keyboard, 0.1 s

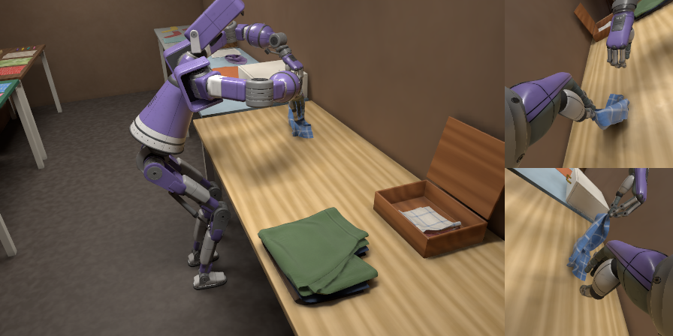R 162 672 1657, 13 99 4, 16 -6 99, 28, tips 15 25 124, 21 69 125, 4 68 125, -13 69 121. L 168 592 1878, 1 100 -1, -71 1 70, 0, tips 14 -41 125, 21 -53 126, 4 -48 124, -13 -46 122. Base. Camera 820, -3 49 87, 100 5 0

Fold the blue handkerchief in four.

-
